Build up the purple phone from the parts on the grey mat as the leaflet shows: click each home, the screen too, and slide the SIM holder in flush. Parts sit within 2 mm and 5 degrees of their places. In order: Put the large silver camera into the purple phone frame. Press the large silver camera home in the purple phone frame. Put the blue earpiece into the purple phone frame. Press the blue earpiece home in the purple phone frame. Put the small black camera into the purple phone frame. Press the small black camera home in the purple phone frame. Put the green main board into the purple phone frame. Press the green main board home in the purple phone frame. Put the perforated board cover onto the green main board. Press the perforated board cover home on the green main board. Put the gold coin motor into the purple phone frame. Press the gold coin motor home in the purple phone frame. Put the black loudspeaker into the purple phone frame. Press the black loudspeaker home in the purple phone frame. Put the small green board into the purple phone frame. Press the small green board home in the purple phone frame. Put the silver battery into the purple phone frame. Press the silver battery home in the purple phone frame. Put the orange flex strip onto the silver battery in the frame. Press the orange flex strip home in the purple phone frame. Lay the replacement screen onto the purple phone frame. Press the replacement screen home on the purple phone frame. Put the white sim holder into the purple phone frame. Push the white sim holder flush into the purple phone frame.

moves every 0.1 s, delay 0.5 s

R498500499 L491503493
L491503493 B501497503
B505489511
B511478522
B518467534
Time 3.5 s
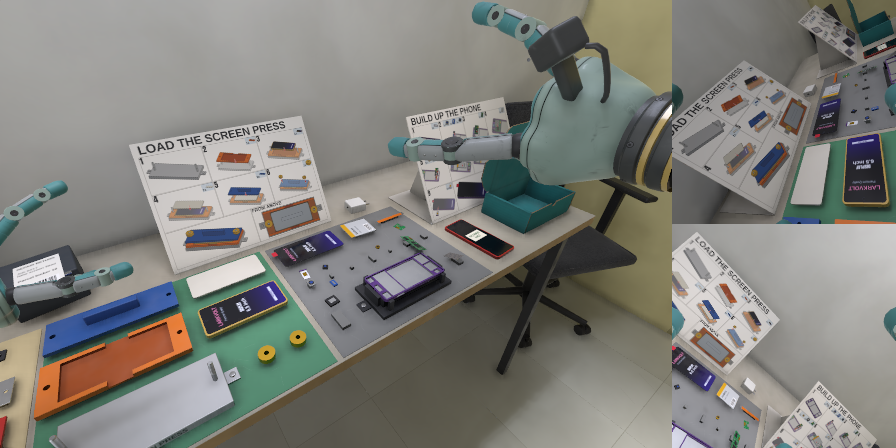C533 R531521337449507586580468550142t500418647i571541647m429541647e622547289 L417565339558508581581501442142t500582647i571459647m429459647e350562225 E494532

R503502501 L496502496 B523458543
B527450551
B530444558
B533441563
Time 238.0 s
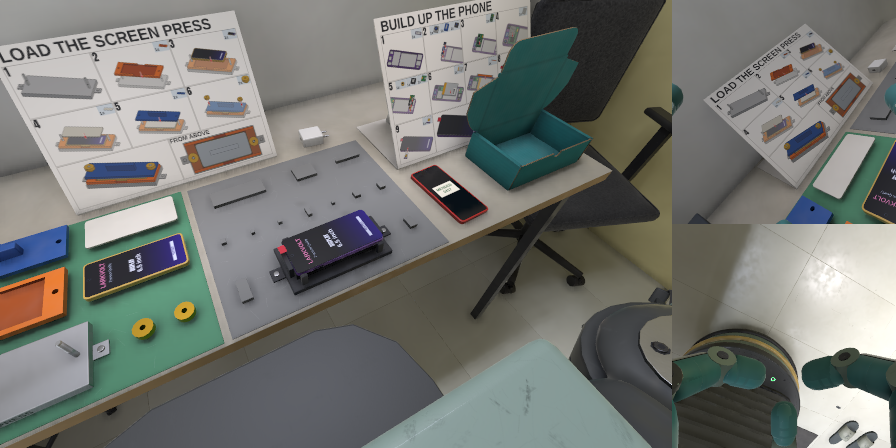C549 R611644294500600500542500409028t500478633i518511632m481511632e634540246 L382560308526506596597501474142t500582647i571459647m429459647e362562182 E473549

R473511505497499514500e500496538
R471512507497501514500e499498542
R470514508497503515500e498501544
R470517509497505514500e496505548
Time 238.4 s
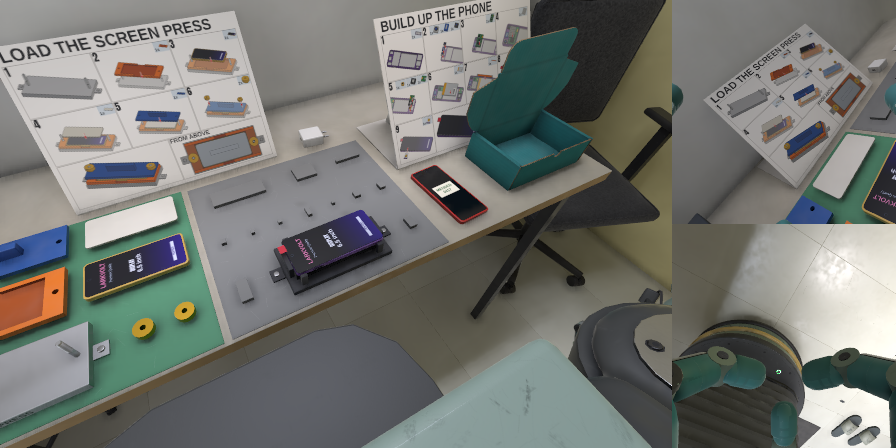C549 R607645295492600497544501410028t500478633i518511632m481511632e635538253 L382560308526506596597501474142t500582647i571459647m429459647e362562182 E473549

R471521510498507513500e494510550
R473525511499509512500e492513552
R477529511499512509500e491517549
R481534510500514506500e489522548
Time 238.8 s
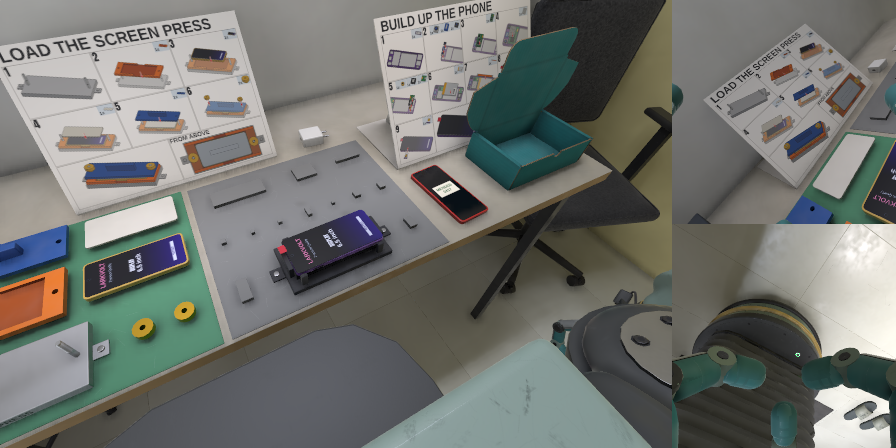C549 R598649297477597493544504410028t500478633i518511632m481511632e635537266 L382560308526506596597501474142t500582647i571459647m429459647e362562181 E473549

R486538508500515503500e488529543
R492543505500515500500e487533540
R499546500500515496500
R506549495500515492500
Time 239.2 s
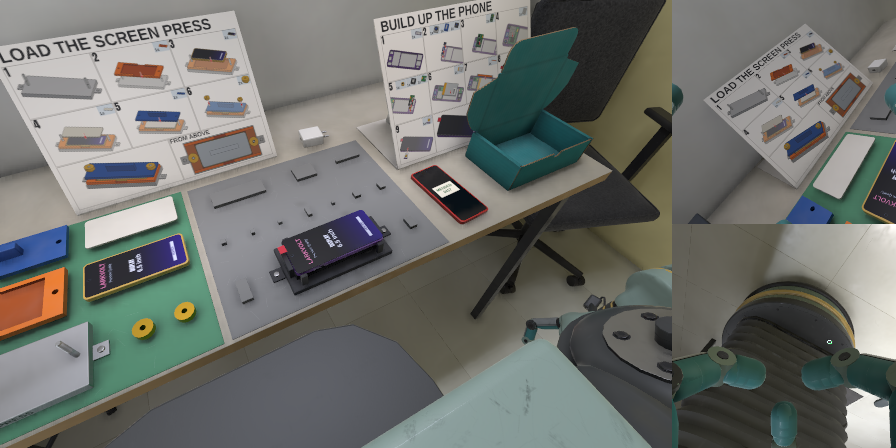C549 R588656301462592493536508407028t500478633i518511632m481511632e633541282 L382560308526506596597501474142t500582647i571459647m429459647e362562181 E473549

R512550488499515489500
R516549483499514487500
R520547478499512485500e486541516
R522543473498509484500e488539510
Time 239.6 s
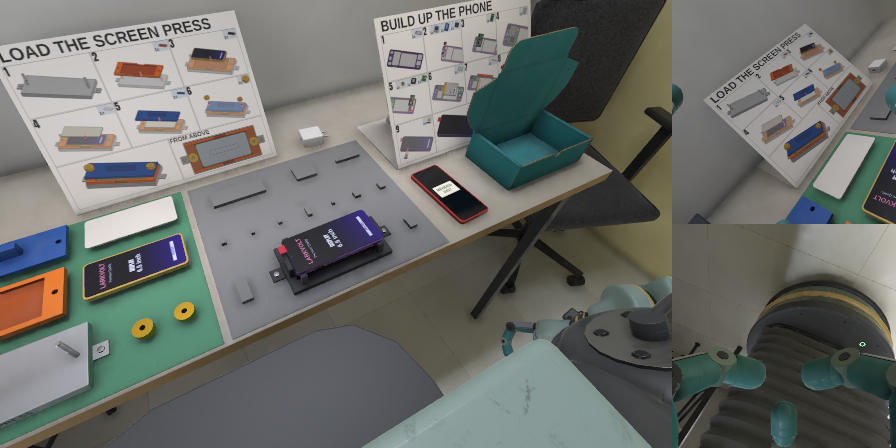C549 R583669304458591500520509402028t500478633i518511632m481511632e629551295 L382560308526506596597501474142t500582647i571459647m429459647e362562181 E473549

R524538470497508484500
R523533469497506485500
R521527470497505486500
R519522473497503487500
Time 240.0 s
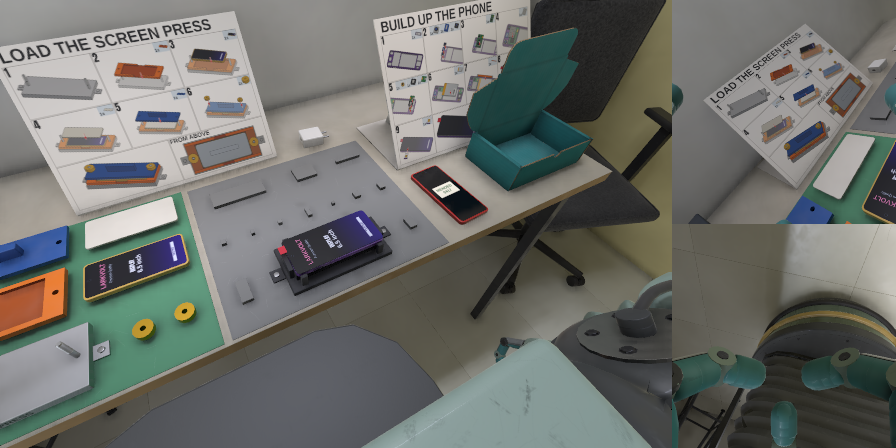C549 R586685301469595504505506400028t500478633i518511632m481511632e624564303 L382560308526506596597501474142t500582647i571459647m429459647e362562181 E473549

R516517476497502489500e494521498
R513512481498502491500
R509507487
R505503492499501497500
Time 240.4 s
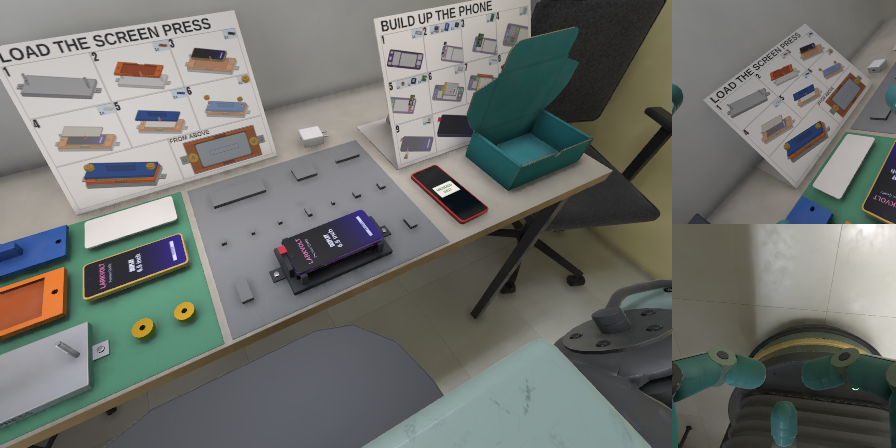C549 R594698291486599503497503400028t500478633i518511632m481511632e621575305 L382560308526506596597501474142t500582647i571459647m429459647e362562181 E473549

hold
hold
hold
hold
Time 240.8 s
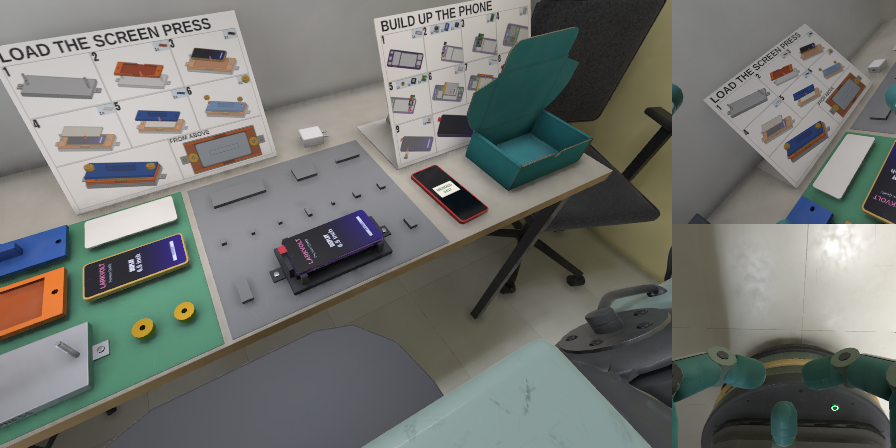C549 R600703284498600500494500400028t500478633i518511632m481511632e619581304 L382560308526506596597501474142t500582647i571459647m429459647e362562181 E473549

E487500
E461501
R500499500 E426501
E393502
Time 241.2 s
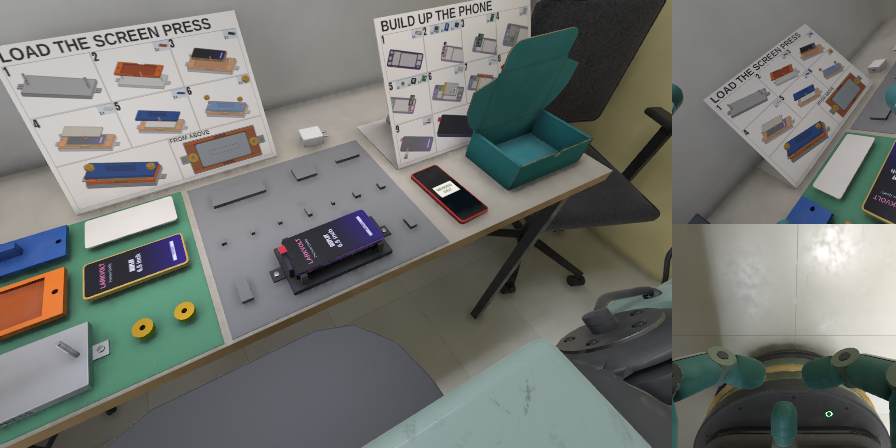C549 R601704283500600500494500400028t500478633i518511632m481511632e619581304 L382560308526506596597501474142t500582647i571459647m429459647e362562181 E473549

E370503
E360503
E367503
E389502
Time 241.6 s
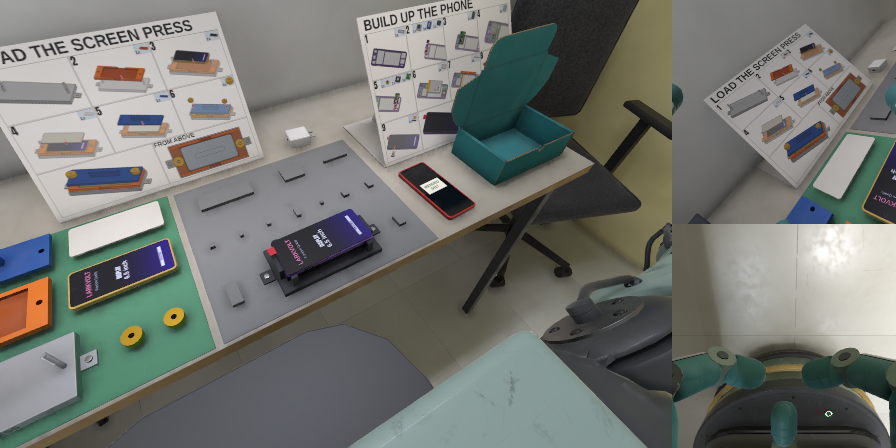C549 R594704294500600500505500400028t500478633i518511632m481511632e609581318 L374560294514506599599501486142t500582647i571459647m429459647e369562166 E466549

E423501
hold
hold
hold
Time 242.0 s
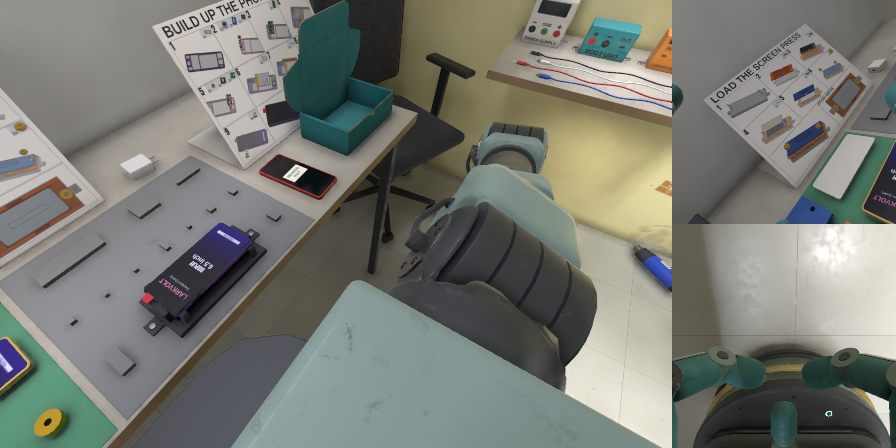C550 R548704335500600500556500417028t500478633i518511632m481511632e549581363 L360560221461506592592501539142t500582647i571459647m429459647e421562108 E435550

hold
hold
hold
R500500499
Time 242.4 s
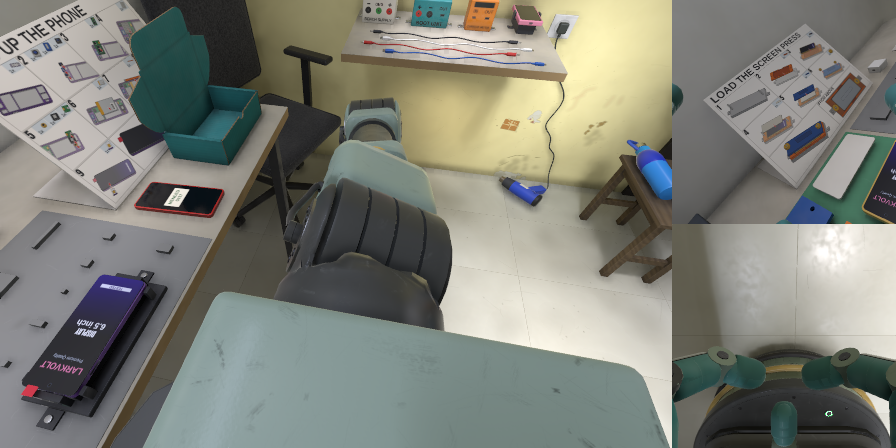C550 R519704344500600500576500435028t500478633i518511632m481511632e513581372 L367560186439506579579501561142t500582647i571459647m429459647e455562093 E420550

R495507494
R489515487500502500500
R482524480500503500500
R478530476501504500500
R476533474501504500500
R475535473500505500500
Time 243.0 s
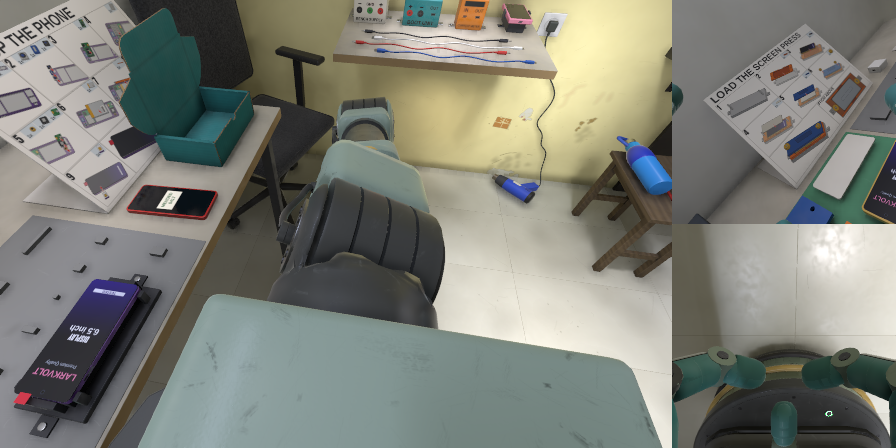C550 R518704344500600500576500435028t500478633i518511632m481511632e512581372 L368560185438506578579501562142t500582647i571459647m429459647e456562092 E420550

R474535472500505500500
R474535472500505500500
R474534472500505500500
R476532475501504500500
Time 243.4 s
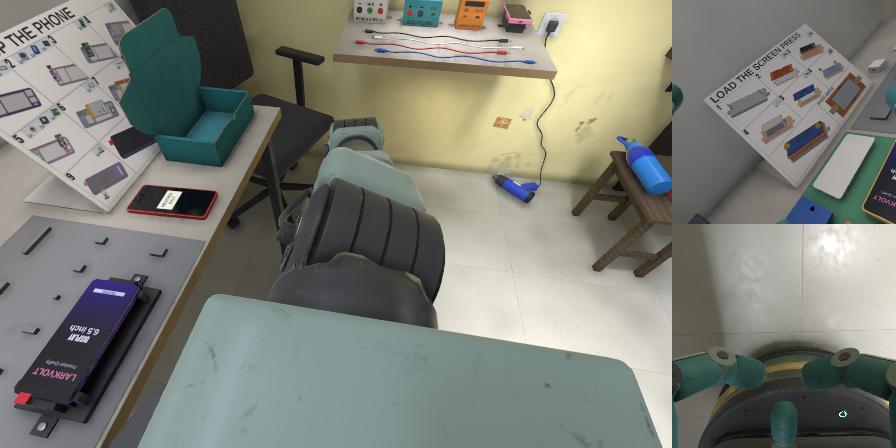C550 R512713337500600500574500432028t500478633i518511632m481511632e507591368 L368560185438506578579501562142t500582647i571459647m429459647e456562092 E420550

R479528478501504500500
R483523482
R489514488500502500500
hold
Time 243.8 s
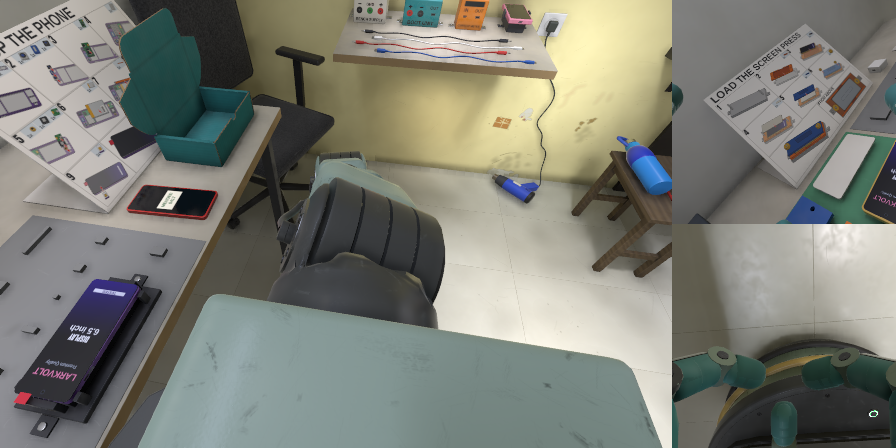C550 R503725328500600500570500428028t500478633i518511632m481511632e500604361 L368560185438506578579501562142t500582647i571459647m429459647e456562093 E420550

R499502498
hold
hold
hold
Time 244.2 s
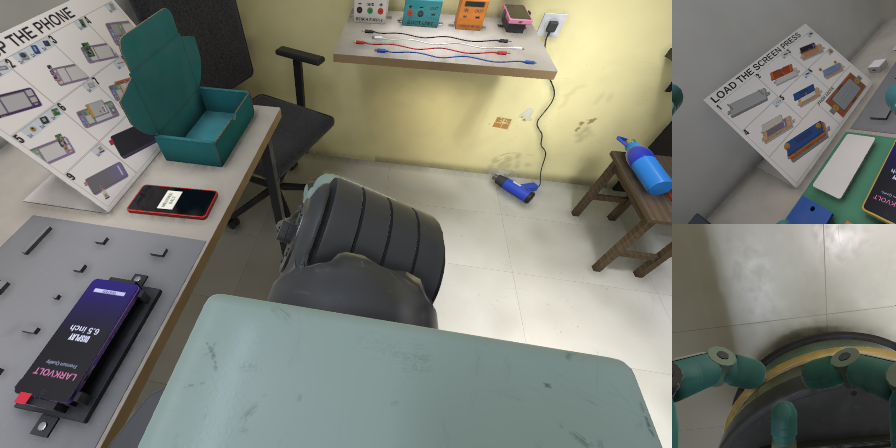C550 R497733322500600500567500426028t500478633i518511632m481511632e496612354 L368560185438506578579501562142t500582647i571459647m429459647e457562093 E420550

B499499501
B498495502
B495490505
B493483508
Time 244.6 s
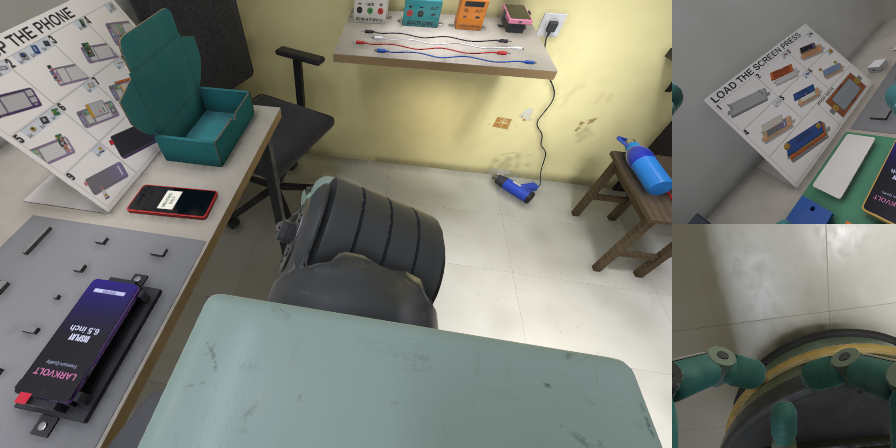C550 R497734322500600500567500426028t500478633i518511632m481511632e495613353 L368560185438506578579501562142t500582647i571459647m429459647e457562093 E420550

B490477511
B488472514
B485467517
B483461519
R500499500 B481456522
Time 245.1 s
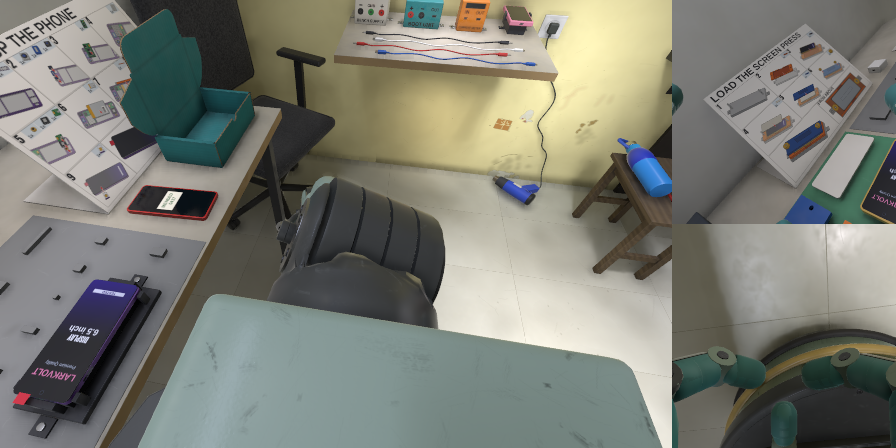C550 R497734322501600500567500426028t500478633i518511632m481511632e496613355 L368560185438506578579500562142t500582647i571459647m429459647e458562094 E420550

B479452524
B477448526
B475443528
B474439530
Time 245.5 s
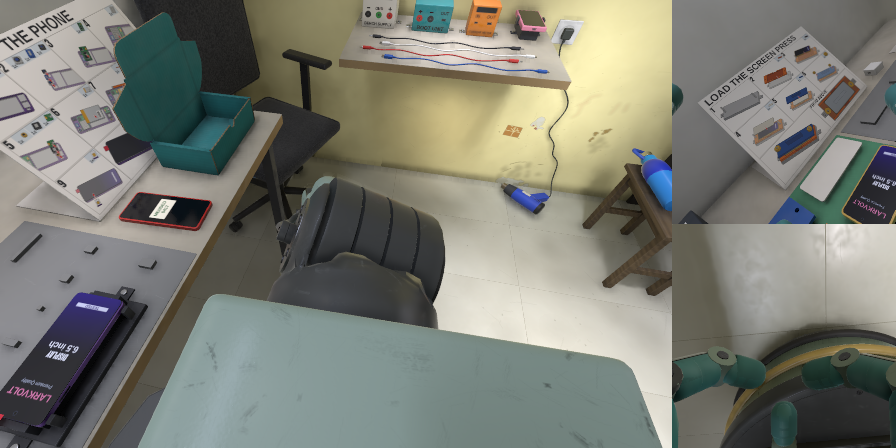C550 R497734322500600500567500426028t500478633i518511632m481511632e496613356 L368560185438506578579501562142t500582647i571459647m429459647e459562095 E420550

B473436532
B472434533
B471432534
B470430534
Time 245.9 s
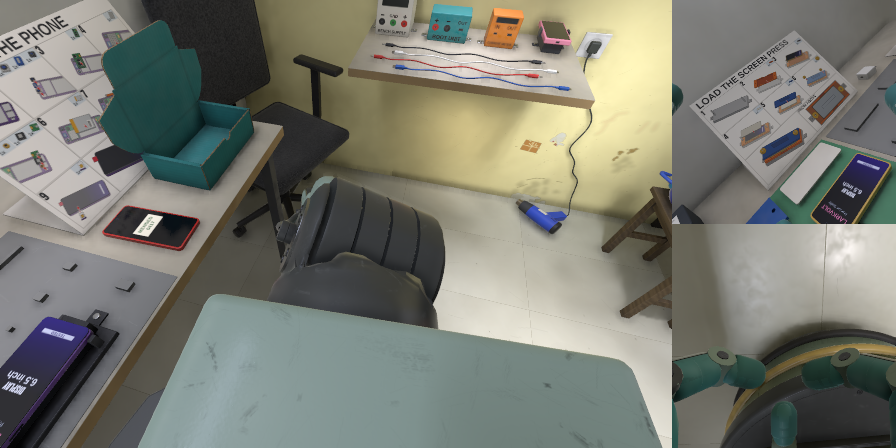C550 R497734322500600500567500426028t500478633i518511632m481511632e496613356 L368560185438506578579501562142t500582647i571459647m429459647e460562095 E420550

B470428535
B469427536
B469426537
B469426537
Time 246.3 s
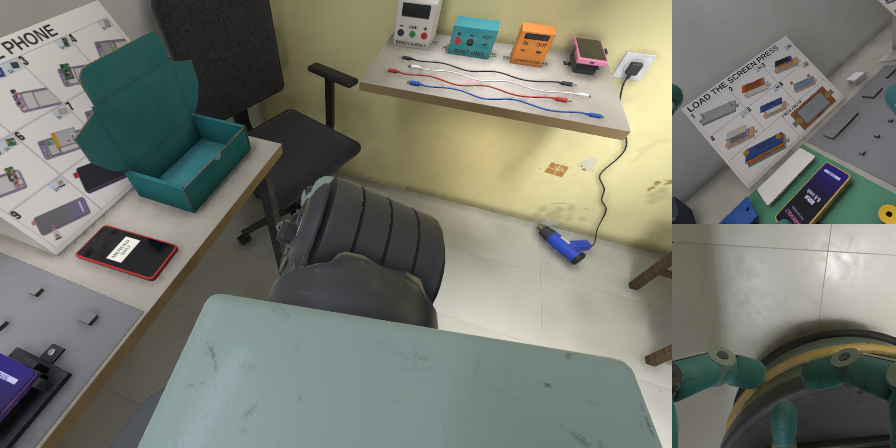C550 R497734322500600500567500426028t500478633i518511632m481511632e496613357 L368560185438506578579501562142t500582647i571459647m429459647e460562095 E420550

B470427536
B470429535
B470430534
B471432534
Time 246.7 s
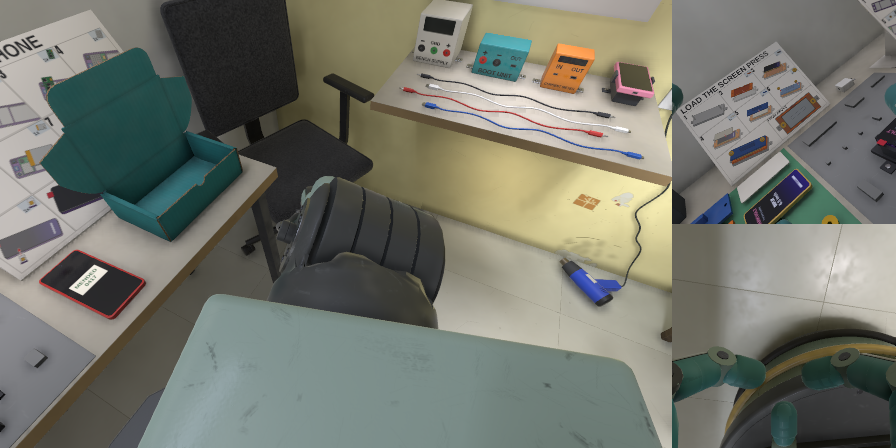C550 R497734322500600500567500426028t500478633i518511632m481511632e496613357 L368560185438506578579501562142t500582647i571459647m429459647e461562095 E420550

B472434533
B473437531
B474441529
B476445527
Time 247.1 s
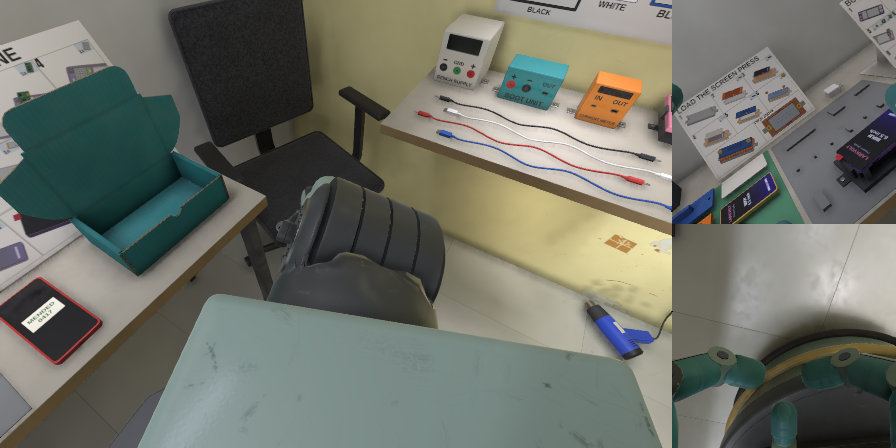C550 R497734322500600500567500426028t500478633i518511632m481511632e496613356 L367560185438506578579501562142t500582647i571459647m429459647e460562095 E420550

B478449526
B480453523
B482458521
B484463518
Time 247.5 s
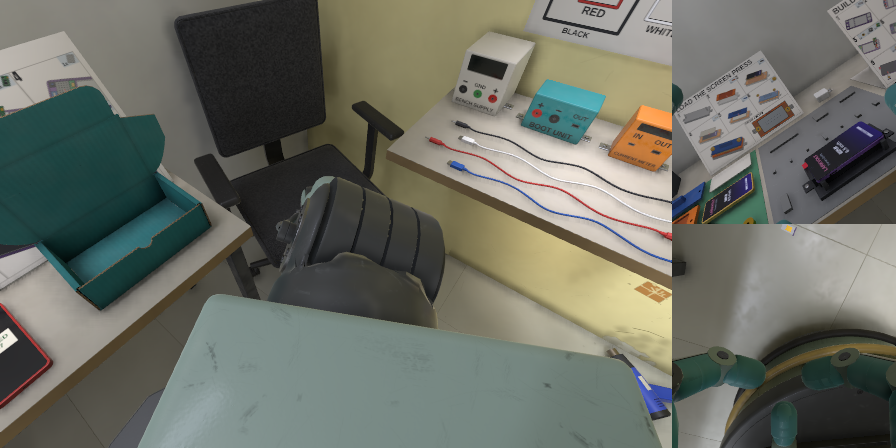C550 R496734321500600500567500426028t500478633i518511632m481511632e496613356 L367560185438506578579501562142t500582647i571459647m429459647e459562094 E420550

B486468516
B488474513
B491479511
B493485508
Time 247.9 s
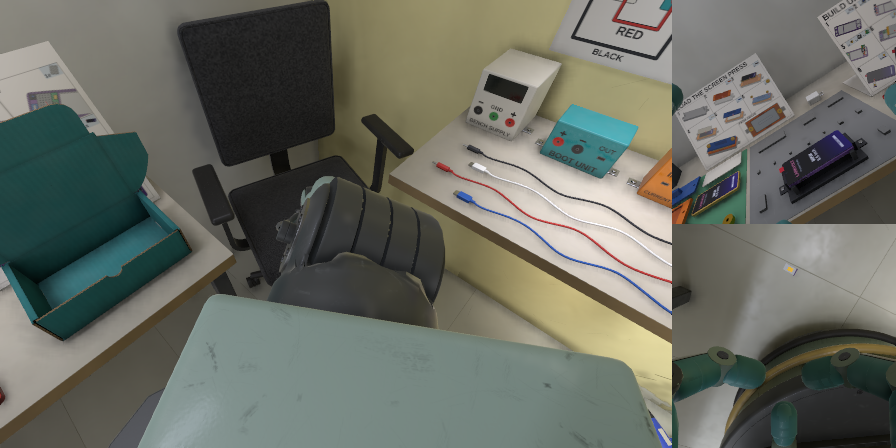C550 R496734321500600500567500426028t500478633i518511632m481511632e495613355 L367560185438506578578501562142t500582647i571459647m429459647e458562094 E420550

B496491504
hold
hold
hold
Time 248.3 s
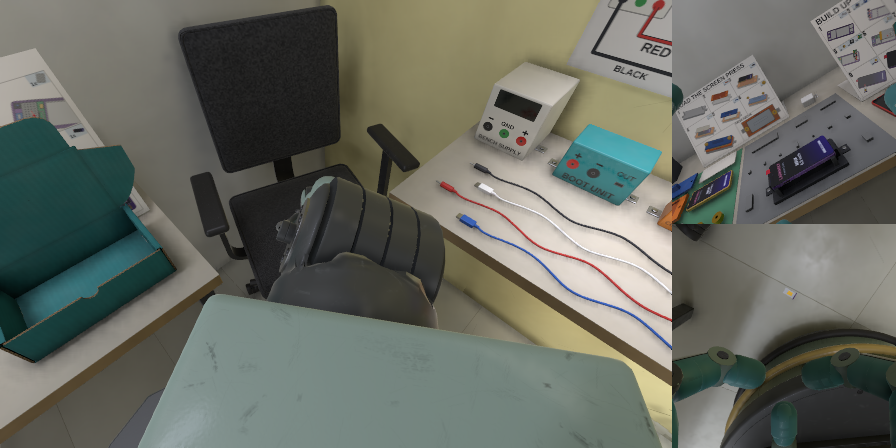C550 R496734321500600500567500426028t500478633i518511632m481511632e495613354 L367560185438506578578501562142t500582647i571459647m429459647e457562093 E420550

hold
hold
hold
R500501500 L501500500
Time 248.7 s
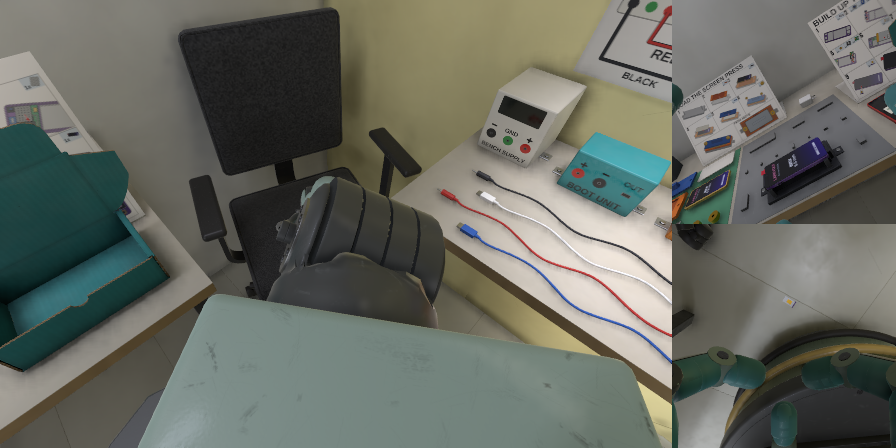C550 R496734321500600500567500426028t500478633i518511632m481511632e495613353 L367560185438506578578501562142t500582647i571459647m429459647e456562092 E420550

R500504500e499505500 L501504500e499507500
R500510500e499511500 L501510500e499512500
R501516500e500517501 L501516500e499519500
R500522500e500523501 L501521500e500524500
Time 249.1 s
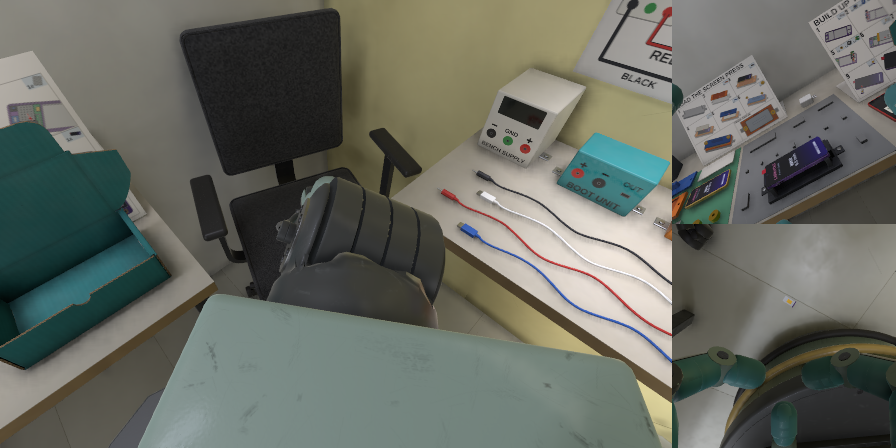C550 R497734322500600500567500426028t500478633i518511632m481511632e495613353 L368560185438506578579501562142t500582647i571459647m429459647e457562093 E420550

R500527500e500527500 L501526500e500529500
R500532500e499532497 L501532500e500533500
R501534500e499533496 L501534499e500534501
R501532500e499531497 L501531499e500532500
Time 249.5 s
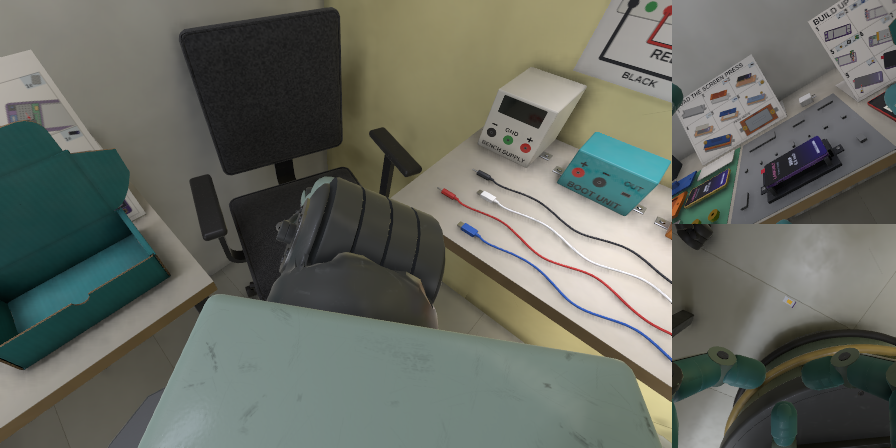C550 R497734322500600500567500426028t500478633i518511632m481511632e495614353 L368560185438506578579501562142t500582647i571459647m429459647e456563093 E420550

R501529500e500529499 L502528499e500530500
R500527500e500528500 L502526500e500529500
R500526500e500527501 L502526500e500528500
R500527500e499528500 L501527500e499529500
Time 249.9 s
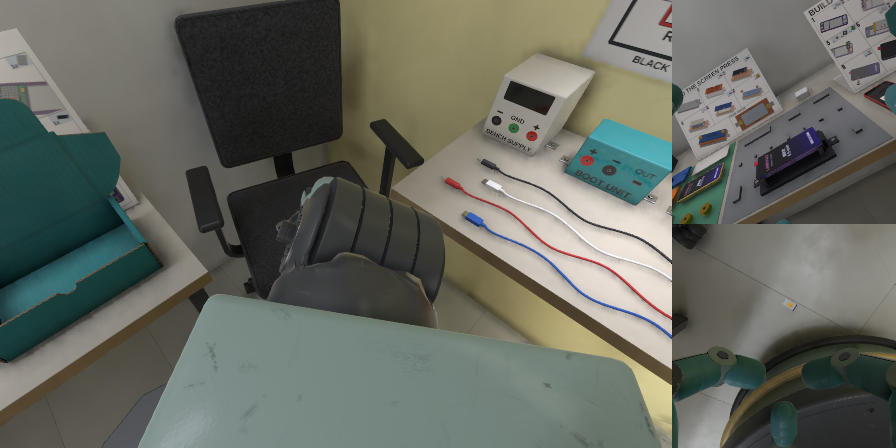C550 R497735322500600500567500426028t500478633i518511632m481511632e495615353 L367561185438506578579501562142t500582647i571459647m429459647e456564093 E420550

R500526500e499528501 L501526500e499528500
R500528500e499529500 L501527500e499530500
R500528500e500529500 L501528500e499530500
R501528500e500528500 L501527500e499530500
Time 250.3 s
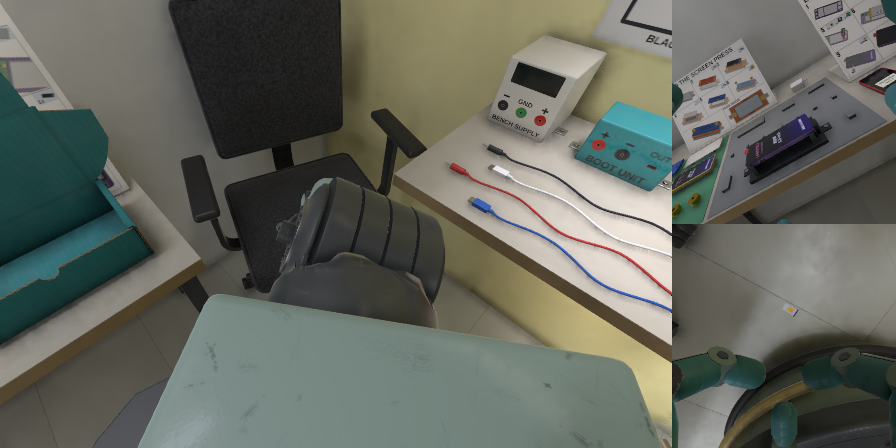C550 R497736322500600500567500426028t500478633i518511632m481511632e495615352 L368562185438506578579501562142t500582647i571459647m429459647e457564093 E420550

R501528500e500528500 L501527500e500530500
R501528500e499529500 L501527500e500530500
R500528500e499529500 L501527500e500530500
R500527500e499529500 L501527500e500529500
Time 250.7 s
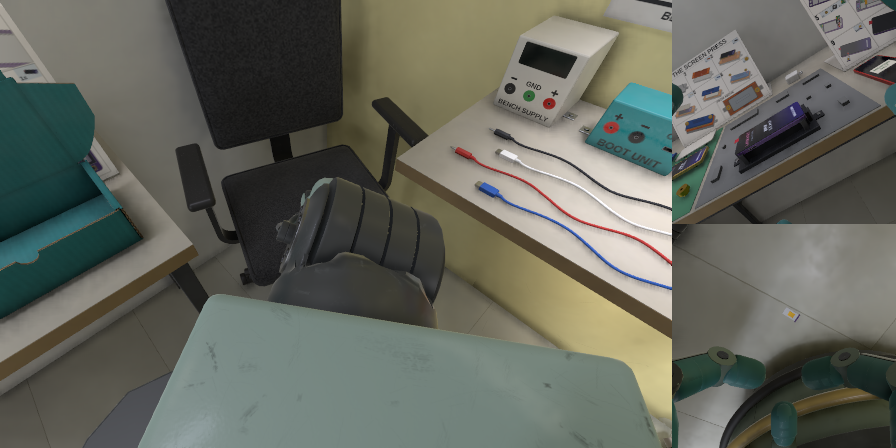C550 R497735322500600500567500426028t500478633i518511632m481511632e495615352 L368561185438506578579501562142t500582647i571459647m429459647e457564093 E420550

R500526500e500528500 L501526500e500528500
R500527500e500527500 L501526500e500528500
R500527500e500527500 L501526500e500529500
R500526500e500527500 L501525500e500528500
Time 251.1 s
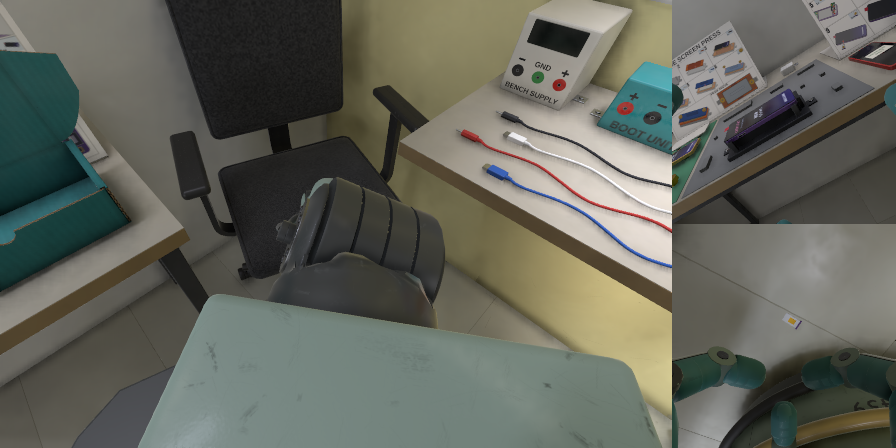C550 R497736322500600500567500426028t500478633i518511632m481511632e495615352 L367562185438506578579501562142t500582647i571459647m429459647e456564093 E420550

R500525500e500526500 L501525500e500528500
R500524500e500525501 L501524500e500526500
R500522500e500524502 L501522500e500525500
R500519500e500522504 L501518500e499523500
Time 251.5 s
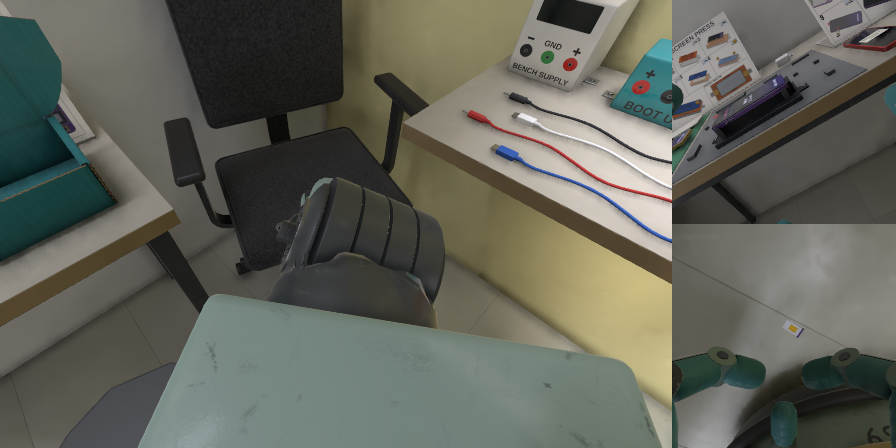C550 R497736322500600500567500426028t500478633i518511632m481511632e495615352 L367562185438506578579501562142t500582647i571459647m429459647e456564093 E420550

R500513500e500516504 L501512500e499518500
L502507500
hold
hold
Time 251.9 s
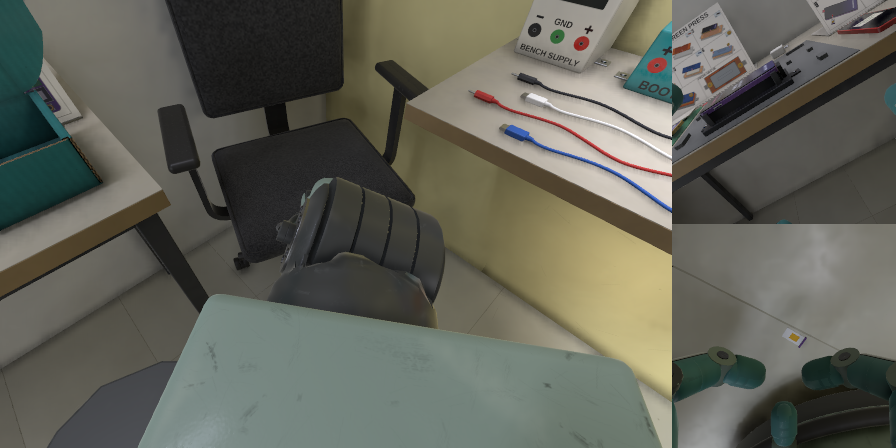C550 R497736322500600500567500426028t500478633i518511632m481511632e495615353 L367562185438506578579501562142t500582647i571459647m429459647e456564093 E420550

R500501500
hold
hold
hold
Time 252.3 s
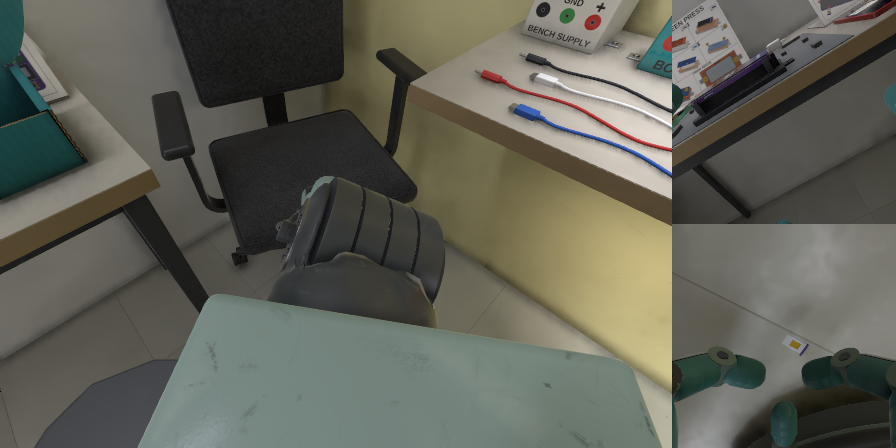C550 R497733322500600500567500426028t500478633i518511632m481511632e495612354 L368559185438506578579501562142t500582647i571459647m429459647e456562093 E420550

B500502500
B500510500
B500520500
L500500497 B500522500
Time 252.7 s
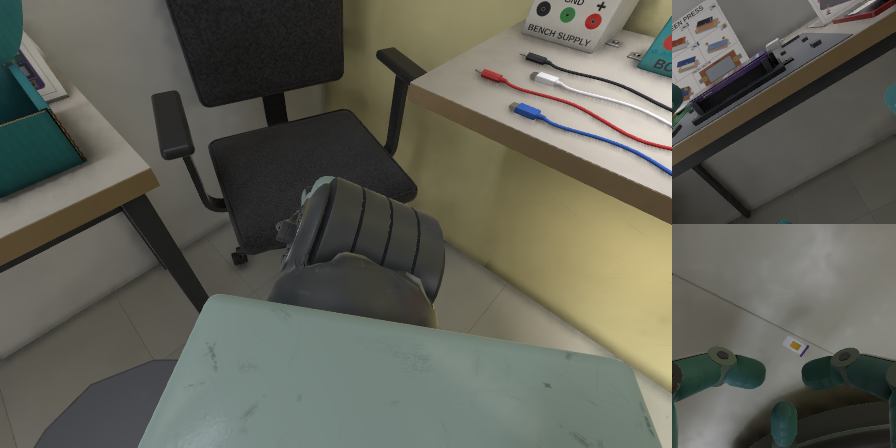C550 R497734322500600500567500426028t500478633i518511632m481511632e495613353 L368560185438506578579501562142t500582647i571459647m429459647e456562093 E420550

hold
hold
hold
hold
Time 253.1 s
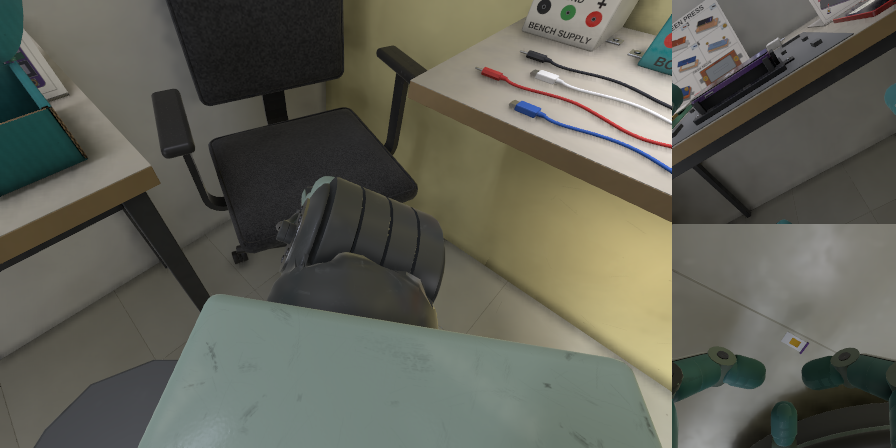C550 R496734321500600500567500426028t500478633i518511632m481511632e495612352 L368559185438506578578501562142t500582647i571459647m429459647e456562092 E420550

hold
hold
hold
hold
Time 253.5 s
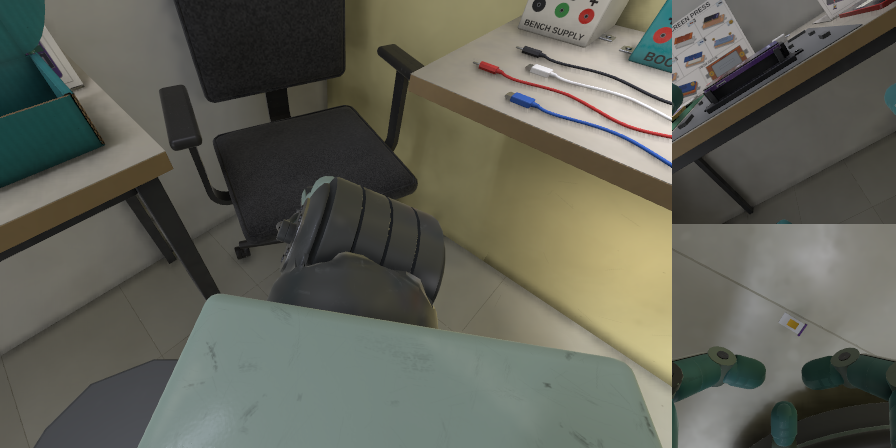C550 R497734321500600500567500426028t500478633i518511632m481511632e495613353 L368560185438506578579501562142t500582647i571459647m429459647e456562092 E420550

R501508500
R502516501500501500500
R503525500
R504529501500502500500
